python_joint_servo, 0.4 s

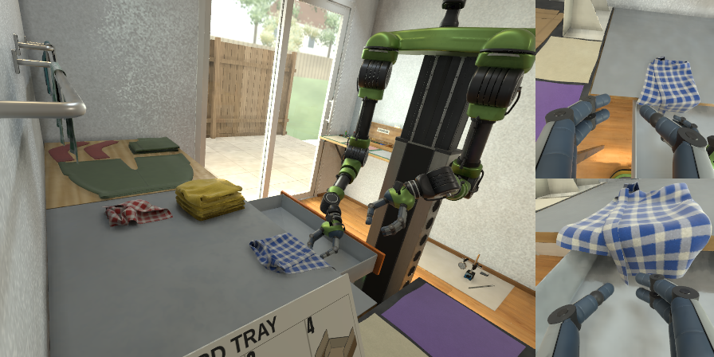R joints -23 -10 80 80 -34 18, 504 5 777, 83 23 -51, 25 -97 -1, 29, tips 0 -23 145, 12 23 147, -12 22 147. L joints 7 -23 131 48 -73 65, 471 179 982, 74 0 -67, 0 -100 0, 40, tips 0 29 145, 12 -28 147, -12 -28 147. Torso joints 678. Base. Camera 1227 550 1382, -59 -72 -36, -80 59 12
right.servo_j([-0.398, -0.181, 1.396, 1.393, -0.591, 0.309])
right.gripper.move(0.029)
right.move_thumb(0.000, -0.023, 0.145)
right.move_index(0.012, 0.023, 0.147)
right.move_middle(-0.012, 0.022, 0.147)
left.servo_j([0.130, -0.396, 2.290, 0.839, -1.277, 1.130])
left.gripper.move(0.040)
left.move_thumb(0.000, 0.029, 0.145)
left.move_index(0.012, -0.028, 0.147)
left.move_middle(-0.012, -0.028, 0.147)
torso.move(0.678)
base.move(0.000, 0.000, 0.000)

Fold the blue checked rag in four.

right.servo_j([-0.229, -0.101, 1.247, 1.450, -0.929, 0.033])
right.gripper.move(0.030)
right.move_thumb(0.000, -0.024, 0.145)
right.move_middle(-0.012, 0.023, 0.147)
